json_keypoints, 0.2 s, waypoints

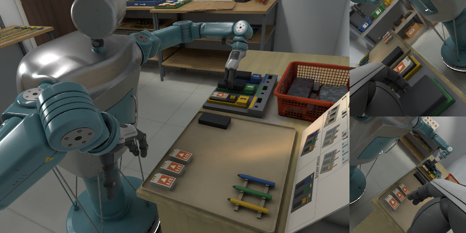R 449 -311 951, 0 -1 -100, -11 99 0, 96, tips 15 -12 123, 21 106 124, 4 106 125. L 467 426 799, 0 1 -100, 4 100 1, 47, tips 14 -15 124, 21 -77 125, 4 -78 125. Base. Camera 734 -608 1317, -40 74 -54, 90 42 -9
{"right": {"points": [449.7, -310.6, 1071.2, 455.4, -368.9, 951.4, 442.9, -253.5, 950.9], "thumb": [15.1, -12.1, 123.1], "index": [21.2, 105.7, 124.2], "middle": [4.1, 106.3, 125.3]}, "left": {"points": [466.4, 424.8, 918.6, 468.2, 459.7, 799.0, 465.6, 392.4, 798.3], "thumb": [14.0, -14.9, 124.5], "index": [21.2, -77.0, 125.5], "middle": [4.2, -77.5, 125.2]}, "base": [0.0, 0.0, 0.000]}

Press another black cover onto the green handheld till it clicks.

{"right": {"points": [449.7, -310.7, 1071.1, 455.3, -369.0, 951.4, 443.0, -253.7, 950.9], "thumb": [15.0, -12.0, 123.1], "index": [21.2, 105.6, 124.3]}, "left": {"points": [466.4, 424.9, 915.6, 468.0, 452.3, 795.9, 465.9, 399.7, 795.4], "thumb": [16.0, -45.0, 117.5], "index": [20.1, -57.8, 121.6], "middle": [4.4, -66.2, 122.5]}, "base": [0.1, -0.2, 0.000]}
